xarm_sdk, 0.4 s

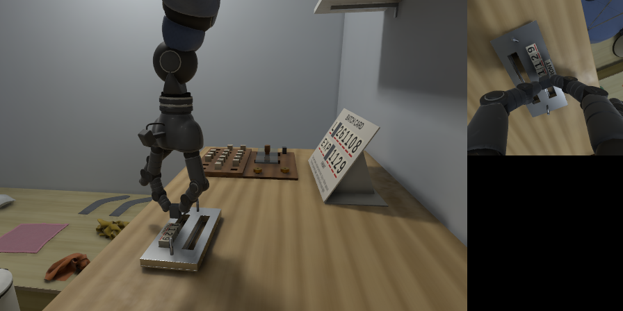R 214 -634 876, -1 5 -100, 40 92 4, 63, tips 0 -18 176, 15 17 178, -15 118 160. Base. Camera -298 -849 1122, 94 19 -27, 19 -98 -1
arm.set_servo_cartesian([214.1, -634.0, 875.8, 177.7, -1.6, 156.5])
arm.set_gripper_position(352)
arm.move_thumb(0.0, -17.9, 175.5)
arm.move_index(15.2, 17.1, 177.8)
arm.move_middle(-15.2, 118.3, 160.3)
base.move(0.0, 0.0, 0.0)

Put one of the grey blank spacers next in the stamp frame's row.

arm.set_servo_cartesian([218.2, -635.3, 874.3, 177.7, -1.6, 156.5])
arm.set_gripper_position(267)
arm.move_thumb(0.0, -12.9, 174.6)
arm.move_index(15.2, 10.5, 175.6)
arm.move_middle(-15.2, 118.5, 160.1)
